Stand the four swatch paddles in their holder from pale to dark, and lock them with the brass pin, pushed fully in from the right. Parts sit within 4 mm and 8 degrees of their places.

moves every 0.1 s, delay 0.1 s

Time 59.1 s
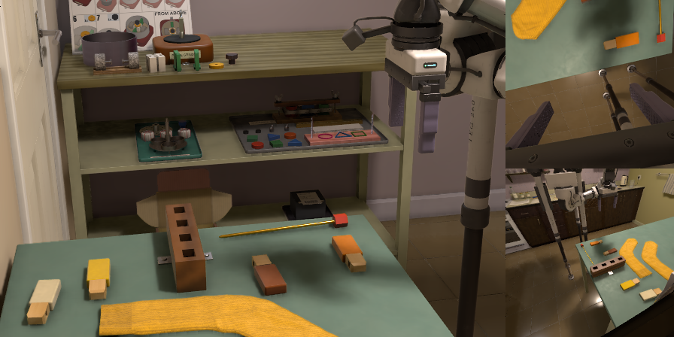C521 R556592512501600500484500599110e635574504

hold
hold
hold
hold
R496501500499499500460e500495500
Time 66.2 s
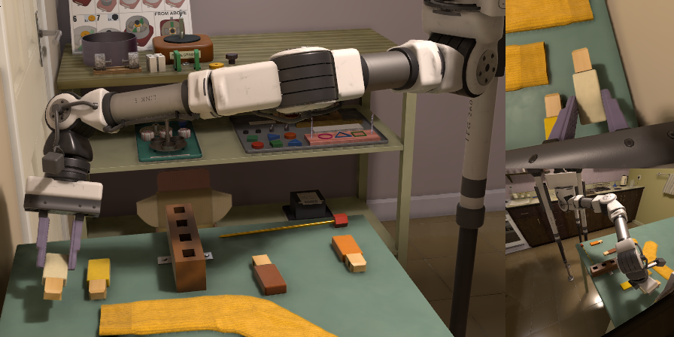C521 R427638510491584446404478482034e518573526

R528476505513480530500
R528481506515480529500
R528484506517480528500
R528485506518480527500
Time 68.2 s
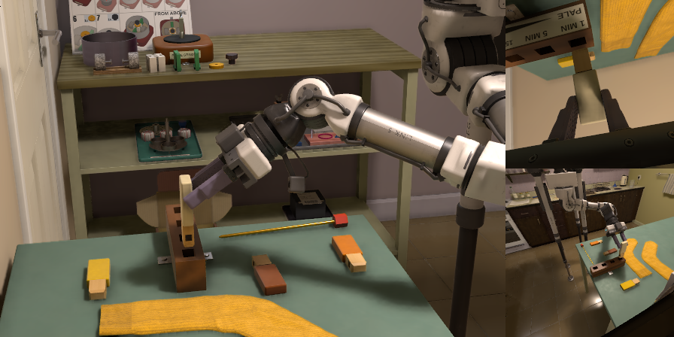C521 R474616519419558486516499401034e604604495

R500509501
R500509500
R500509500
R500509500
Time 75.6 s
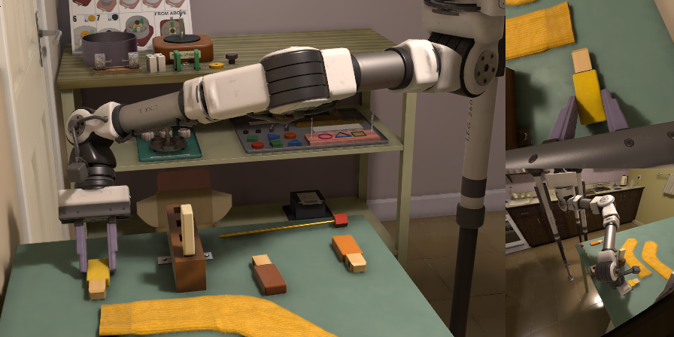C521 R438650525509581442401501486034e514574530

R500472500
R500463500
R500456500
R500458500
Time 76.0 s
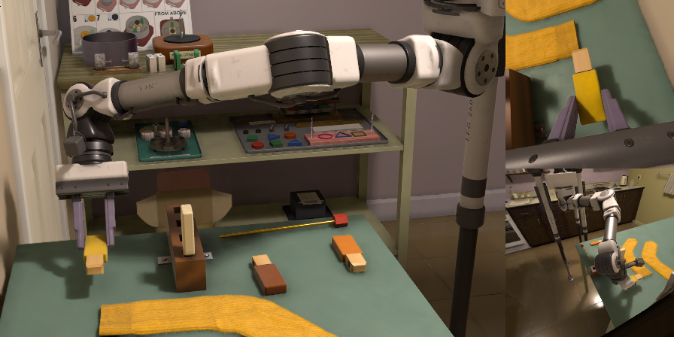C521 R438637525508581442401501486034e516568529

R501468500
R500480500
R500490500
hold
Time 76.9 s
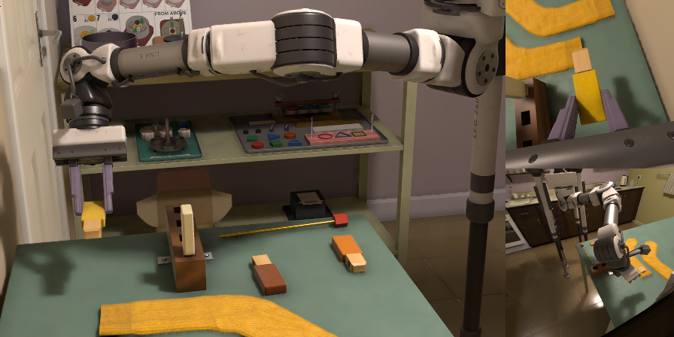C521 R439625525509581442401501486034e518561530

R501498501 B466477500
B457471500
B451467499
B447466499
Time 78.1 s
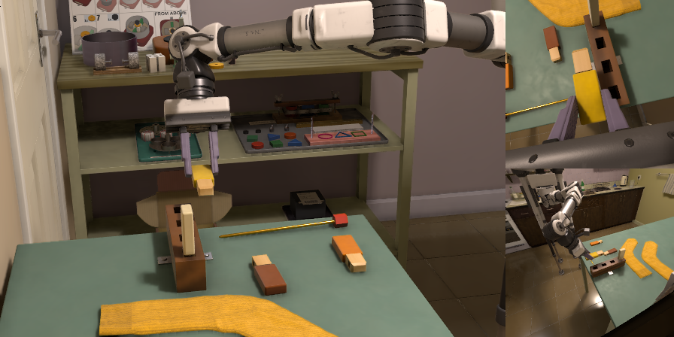C521 R478625562508581442401500486034e557561566

hold
hold
hold
hold
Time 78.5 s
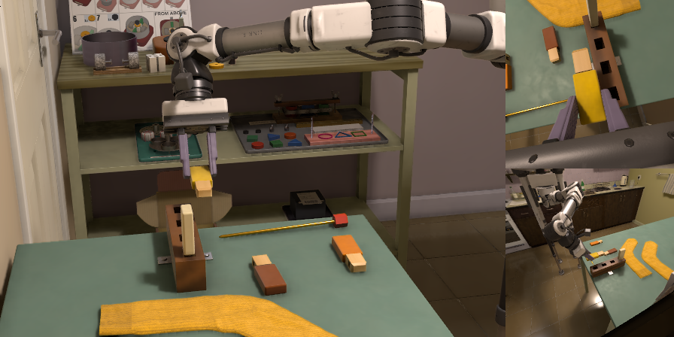C521 R477625562509581442401501486034e556561566

R500499498501498503500
R500498496501496508500
R501496492503492514500
R501495489505488520500
R501493485507485526500
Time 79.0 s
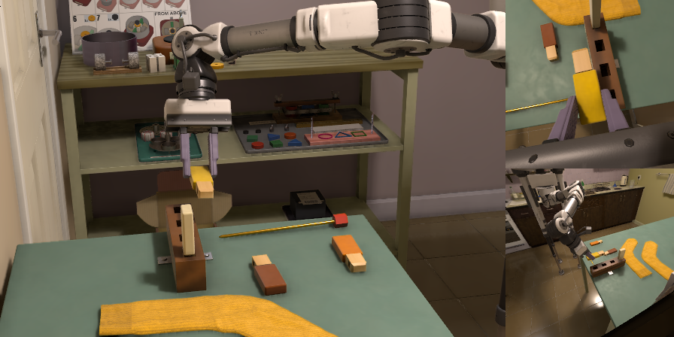C521 R477624560503583445402490480034e560560562

R500492484509483529500
R501492483511481529500
R501493483512481529500
R501493483514481529500
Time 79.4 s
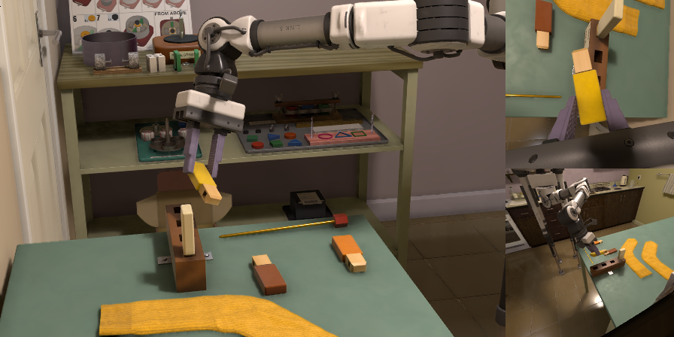C521 R478621554481587454421459455034e573558550

R501492483515482528500
R501491482517482527500
R501492482519482526500
R501492482520483526500e537529480
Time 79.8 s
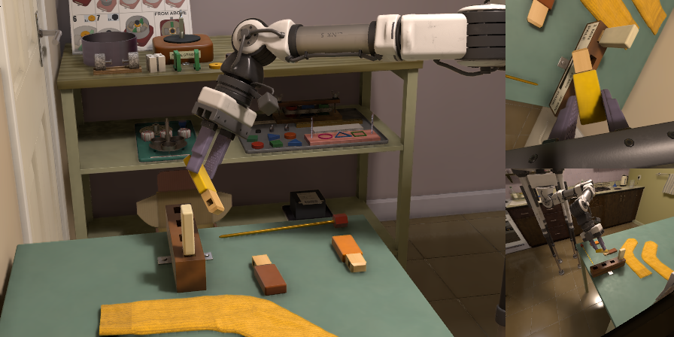C521 R478619547460584463452447430034e589562538

R500493483521484525500
R498494482522485524500
R495497481523486523500
R491501482522487521500
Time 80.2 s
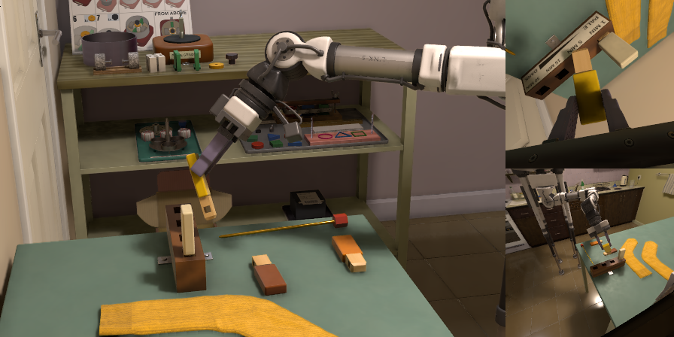C521 R478615539435573477494465406034e603575531

R489504484520490518500
R490505489514493513500
R493503492509496508500
hold
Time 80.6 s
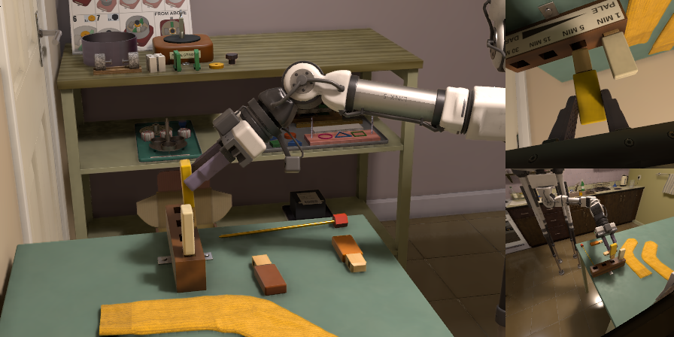C521 R473617533421560485514495401034e609591530

R499501499501499501500
hold
hold
R500504501
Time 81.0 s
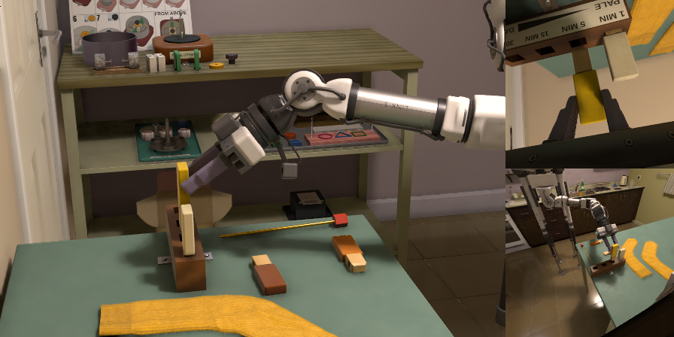C521 R472617532420558486516499401034e609593530

R499508502499500500500
R499509501
R499509501
R500509500
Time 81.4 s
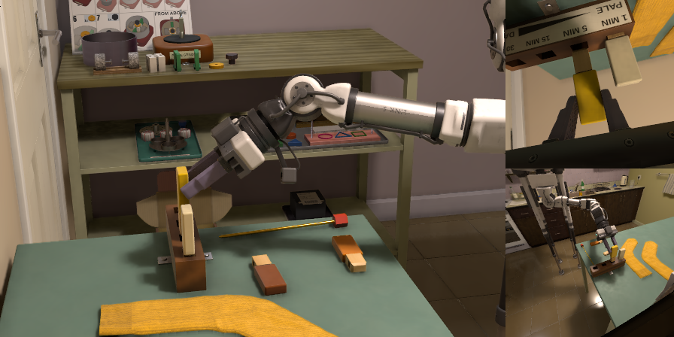C521 R472619533420558485516498401034e609594530

R500510500
R500511499
R500513499
R500514500
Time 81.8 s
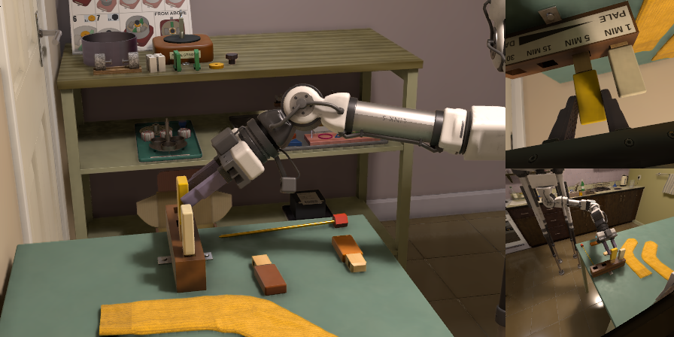C521 R472624533420558485516498401034e609597531

R500512500
R500509500
R501506500
hold
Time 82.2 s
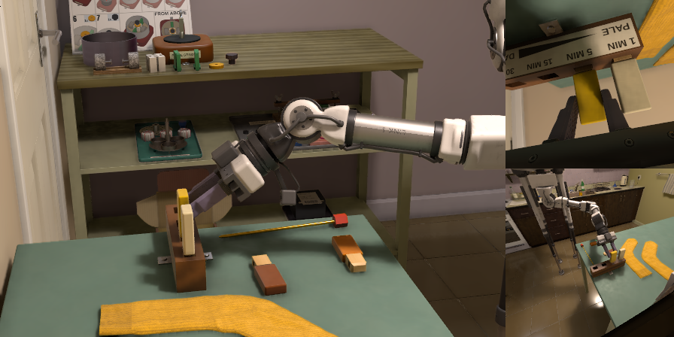C521 R472629533420558485516498401034e609600531

R500502500
hold
hold
R500502500500500500510
hold
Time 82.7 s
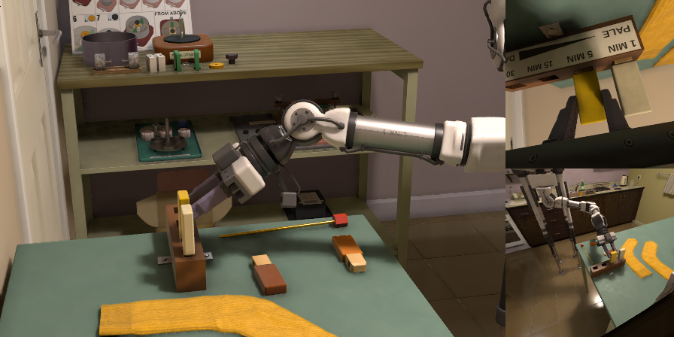C521 R472629533419557485516498401034e609601531

hold
hold
hold
hold
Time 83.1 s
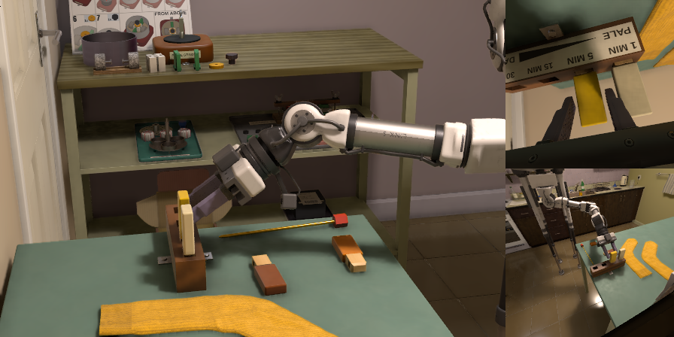C521 R472630533419557485516498401044e610601531

hold
hold
hold
hold
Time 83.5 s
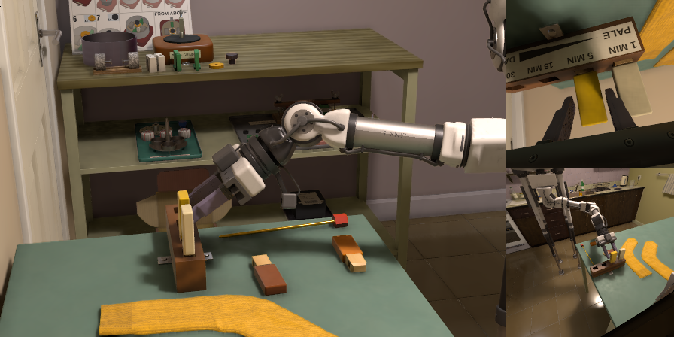C521 R472630533419557485516498401044e609601531

hold
hold
R504500501497501497500
R509500503494503494500
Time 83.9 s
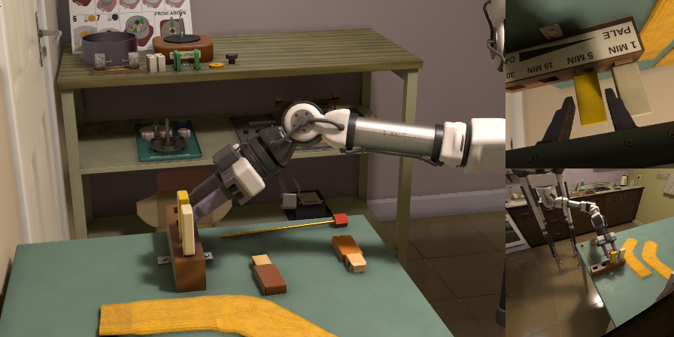C521 R472630533420558485516498401044e609601531

R517501505489506490500
R525501506484509486500
R532501508481512481500e508458494
R536502510479514478515e505451495
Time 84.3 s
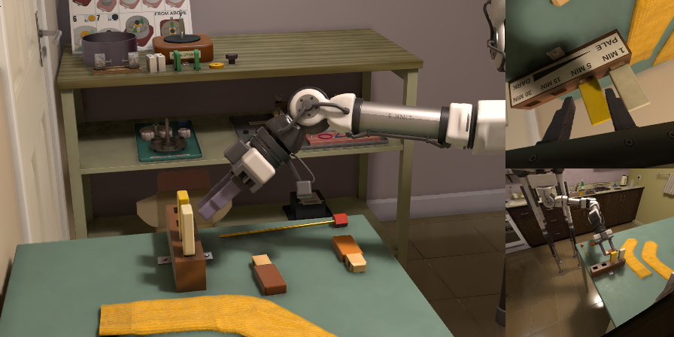C521 R481630535428567481504477403044e612593529

R538502510479516476500e503452499
R538502510480517476500
R538501510482518475500
R539501510483518474500
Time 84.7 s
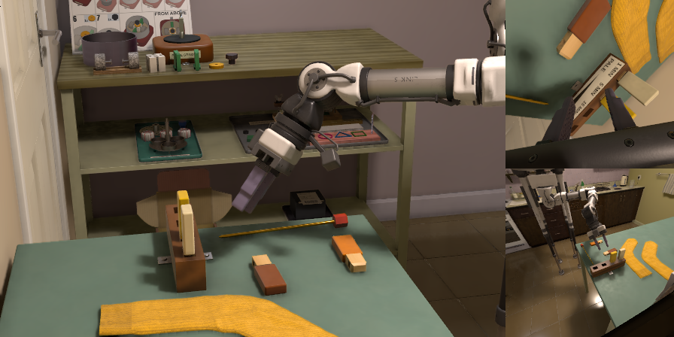C521 R497630538447581473471453417050e614574528

R538501510484519474500
R538502510486519474500
R538502510488520473500
R538502510489520472500e494483505
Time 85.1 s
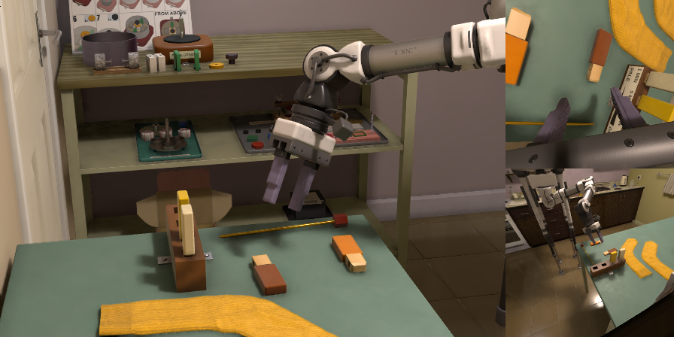C521 R513631542470589465433454441059e613558531

R538504510490520472500e494494502
R537509510492520472500e491495503
R534514509494519474500
R530517507496516477500e490503501
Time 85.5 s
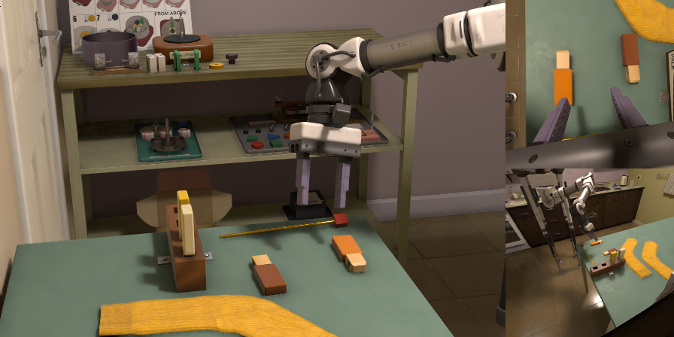C521 R529633545495590457406480471059e611553533

R521515505498511483500e493512497
R513510503499506490500e495514497
R506505502499503495500e498508498
hold
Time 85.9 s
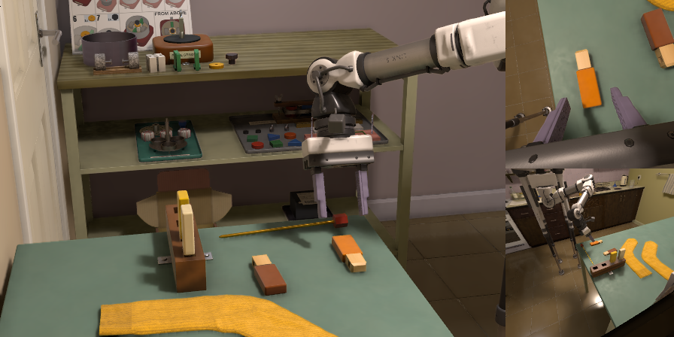C521 R538638547507588453401500485059e608556533

hold
hold
hold
R500509497
R501518493
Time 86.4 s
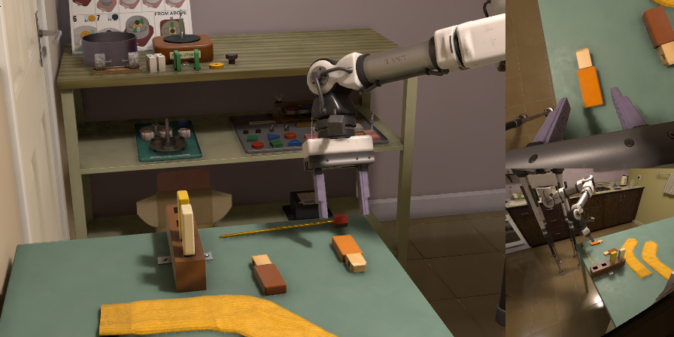C521 R538639547508588453401501486059e608557533

R502523492
R502523492500499500483
R501519493
R500513496
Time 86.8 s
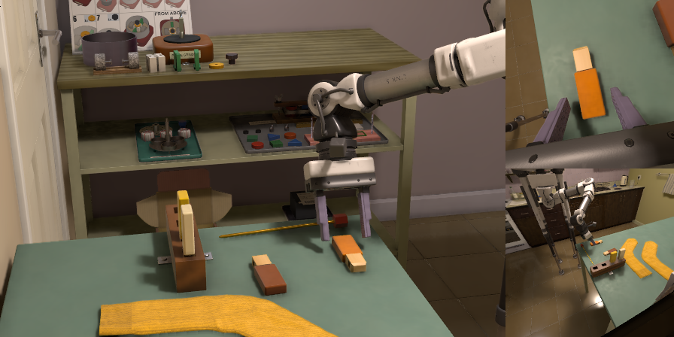C521 R538648544508588453401501485059e607561532

R500506498
hold
hold
R500500500500500500460
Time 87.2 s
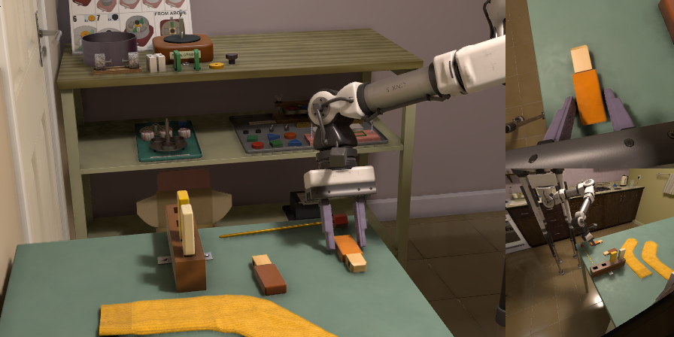C521 R538650543508588453401501485042e607563531

R500500500500500500460
R500500500500500500490
R500500500500500500490
R500500500500500500490
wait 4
R499493502501498504500
R498485505501496508500
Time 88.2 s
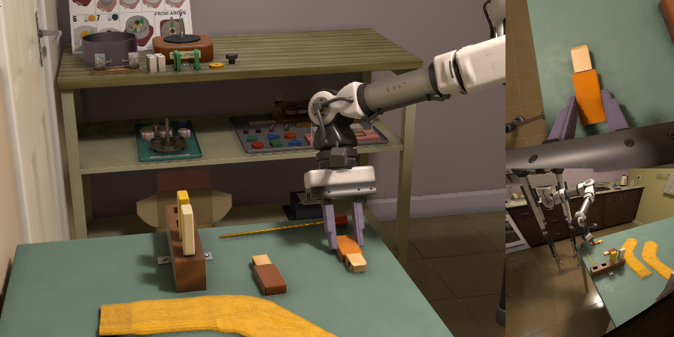C521 R538650543508588453401501485034e607563531

R496474508502491514500
R492465511503487520500
R488465512505484525500
R484470512507482528500e526508496
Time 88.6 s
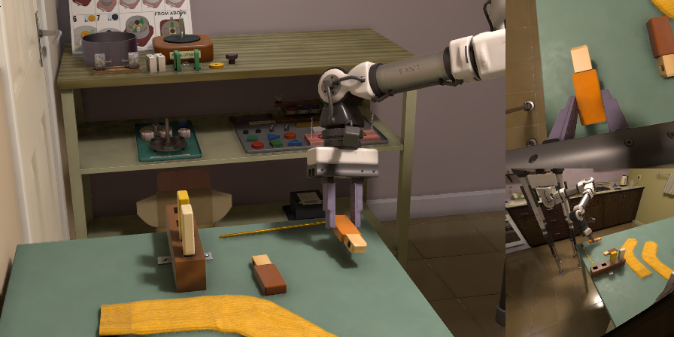C521 R537643545499590456404486475034e615560531

R479477510510480529500
R475482508512480529500
R471484506513481529500
R468484505514482528500
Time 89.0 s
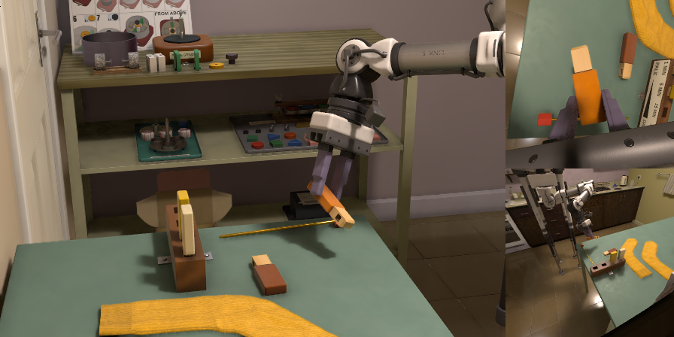C521 R528630551470588464431454444034e624565529

R464484502516482528500
R460484499517483527500
R457484497519484527500
R452484495520484526500
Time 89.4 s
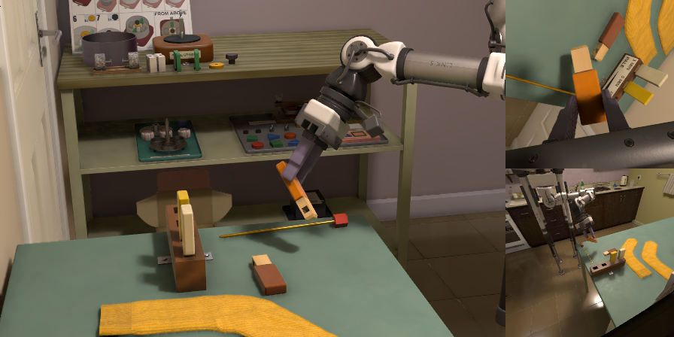C521 R513623552445579473469450419034e626579527

R446486492521485526500
R440489489522487525500
R438494487521489523500
R441498487519491520500
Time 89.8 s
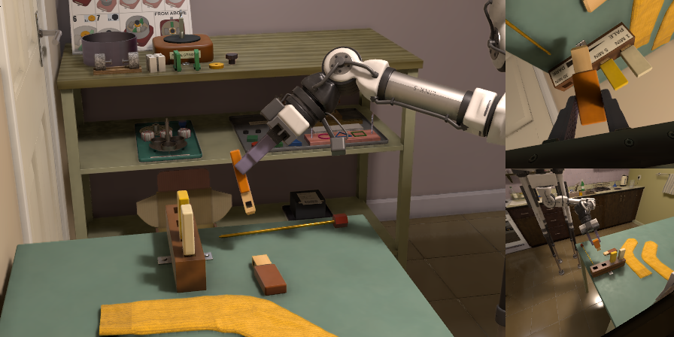C521 R490617550424562481503474403034e618598529

R454501491513494514500
R470502494508497509500
R486500497
R496500499501500501500
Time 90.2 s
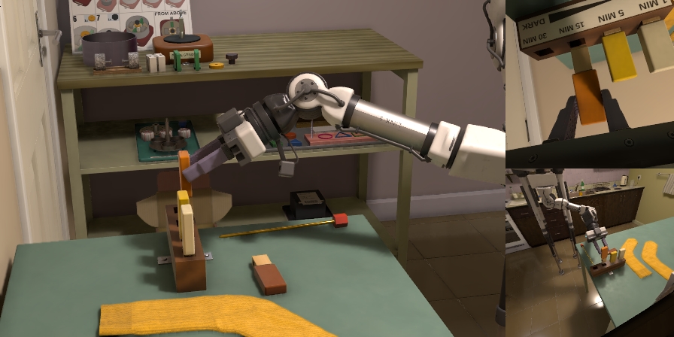C521 R471617546414548485516497401034e607610535

hold
hold
R500503501500499500500
R500507501
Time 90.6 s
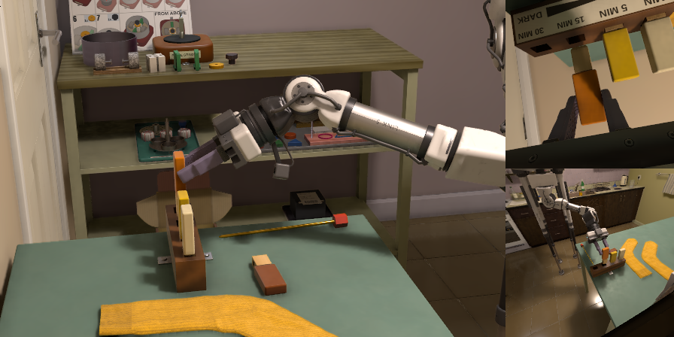C521 R470617546413548485516499401034e606610535

R500509501
R500508500
R500509500
R500510500
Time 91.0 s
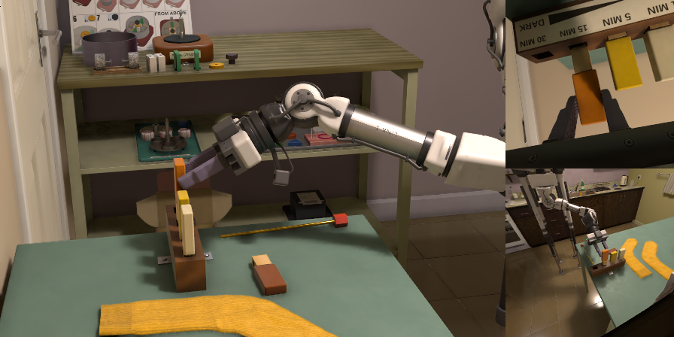C521 R470621546413548485517499401034e606613536

R500512500
R500513500
R500513500e503506502
R500512500e502504501
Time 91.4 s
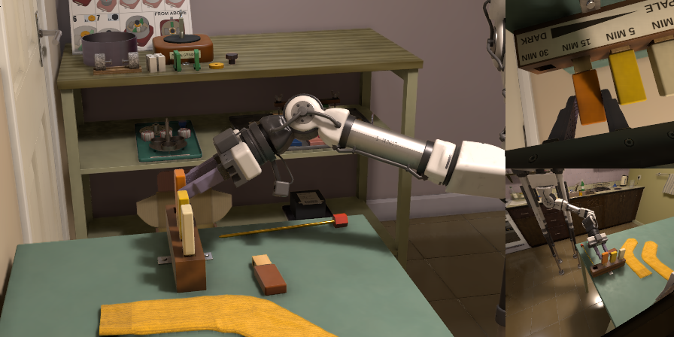C521 R470626546413548485517499401034e607616537

R500509500e502503501
R500506500
hold
hold
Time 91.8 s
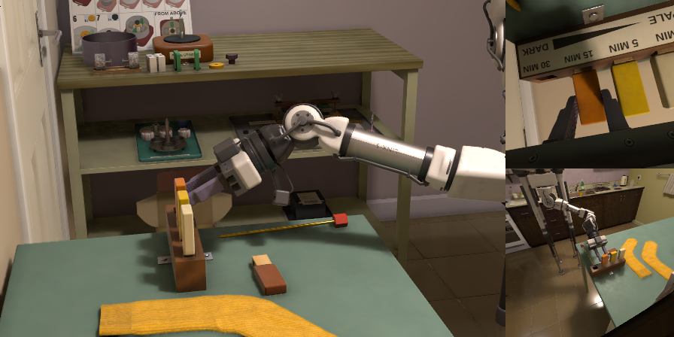C521 R470629546413547485517499401034e608617537

R500502500500500500510
hold
hold
hold
hold
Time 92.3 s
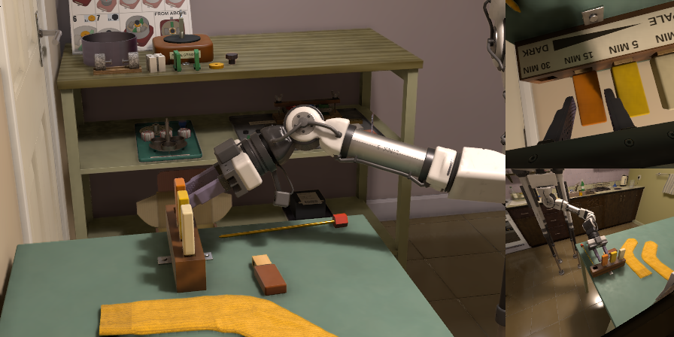C521 R470629546413547485517499401044e608618537

hold
hold
hold
hold
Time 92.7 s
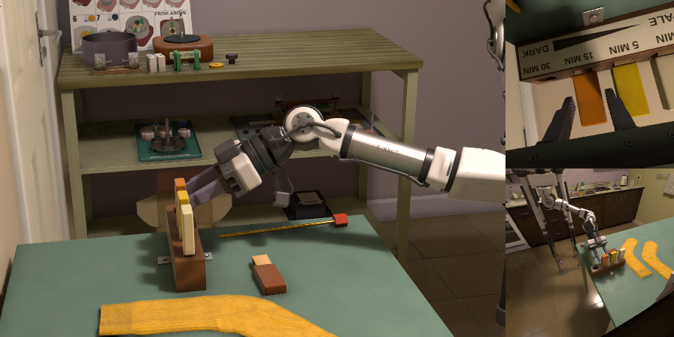C521 R470629546413547485517499401044e608618537

R504496501501500500500
R509493501502500499500
R517488499505498498500
R523485496510497496500
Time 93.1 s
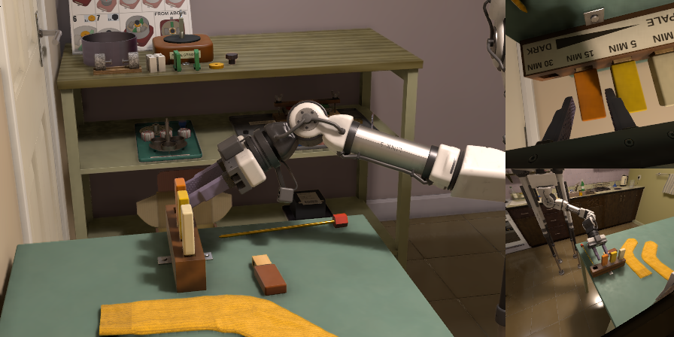C521 R472628547414549486517501401044e609617537

R525488492518494493500
R524494487525492490515
R520500483529489488500
R518504481530487486500
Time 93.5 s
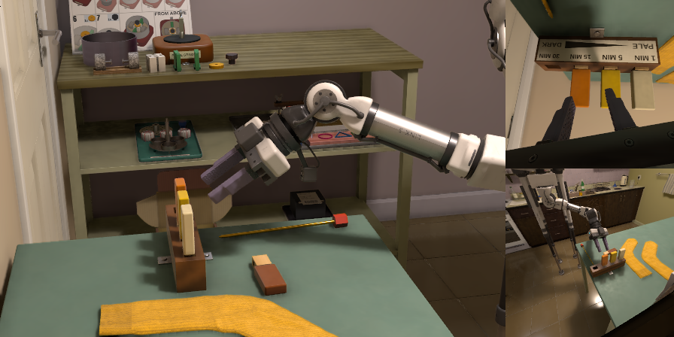C521 R482623542421561493528526408044e614614535

R517506481529486485500
R517506480528485484500
R516505480527484483500
R516505481526483482500
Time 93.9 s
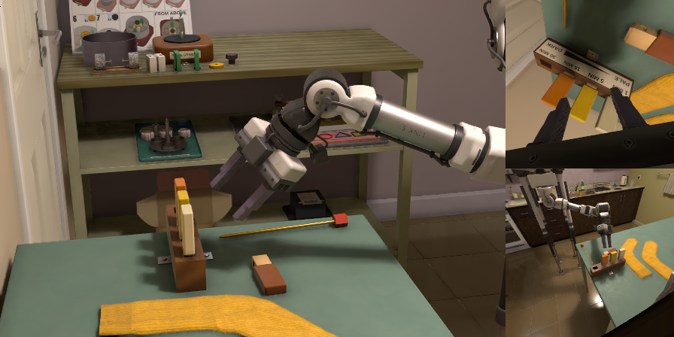C521 R489626534438578507555550433059e612610533

R517506481525482481500
R517506481524481481500
R517505480522481480500
R517506480521481478500
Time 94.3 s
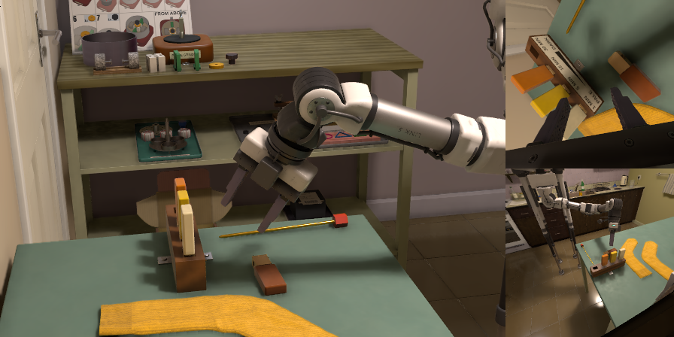C521 R497628525458588523583548471059e606604533

R517509481520481477500
R516513481518481476500
R515518482515482477500
R513521485512484480500
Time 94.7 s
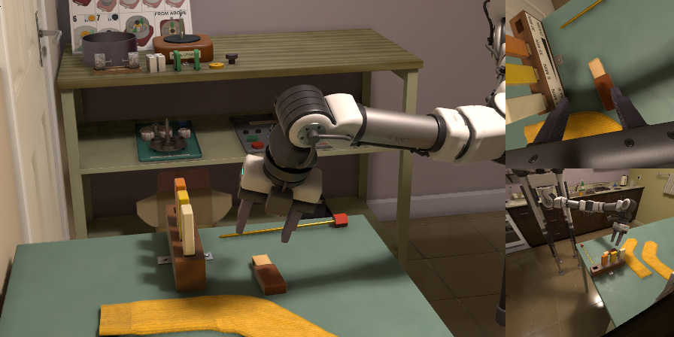C521 R503632517480590538598519506059e596596534

R509518489508489486500
R506512493504494491500
R503505497501497495500
hold
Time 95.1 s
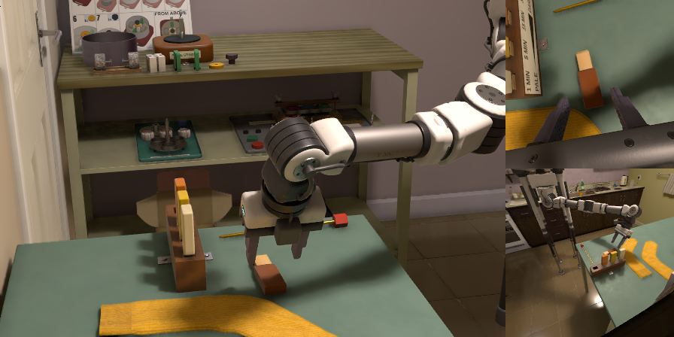C521 R507639513491589545598499521059e587592538

R500500500500500500500
hold
hold
R499509503
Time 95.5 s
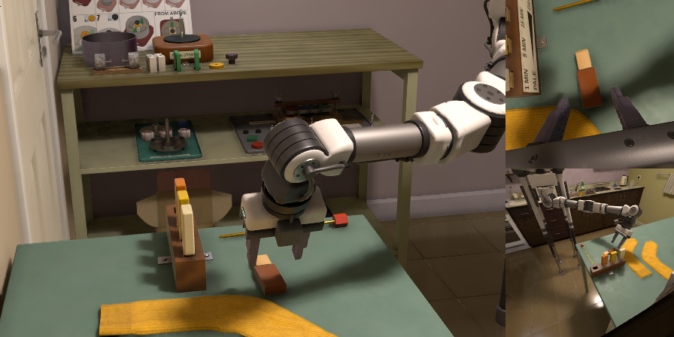C521 R507639513491589545598498522059e586592538

R498519505
R497525507
R497524507500500500483
R499519506
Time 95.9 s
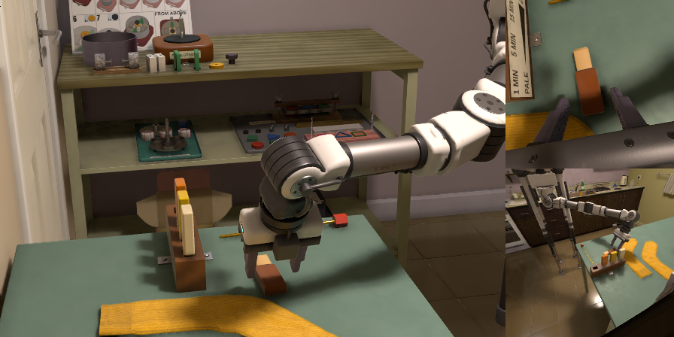C521 R506646515491589545598498522059e586596539

R499513504
R500507502
hold
hold
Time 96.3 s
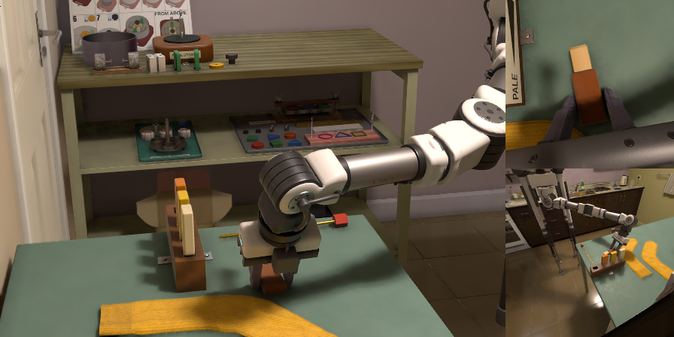C521 R506651517492589545598498522042e587599539

R500499500500500500460
R500499500500500500460
R500500500500500500490
R500500500500500500490
R500500500500500500490
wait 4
R501493504498502503500
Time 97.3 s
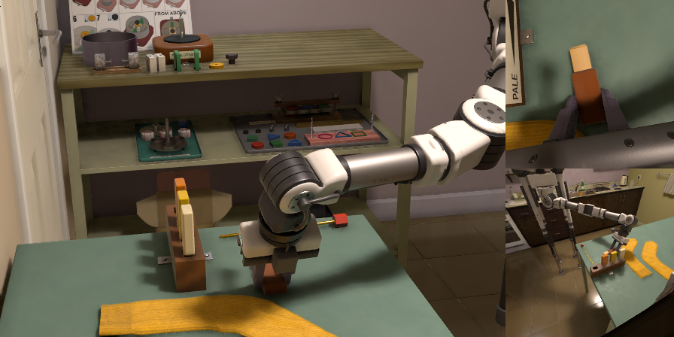C521 R506651517492589545598498522034e587599539

R502485510496505507500
R503474518493509512500
R504466525491513517500
R503465531487517521500
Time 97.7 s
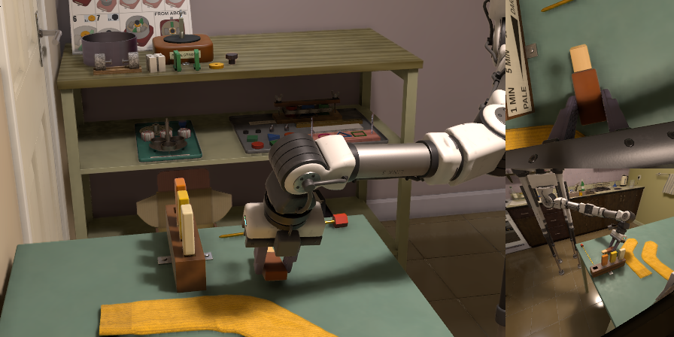C521 R507645521486590541599509514034e596601535

R501469535483519523500
R497476536481520523500
R493481534480521523500
R488484531478521522500
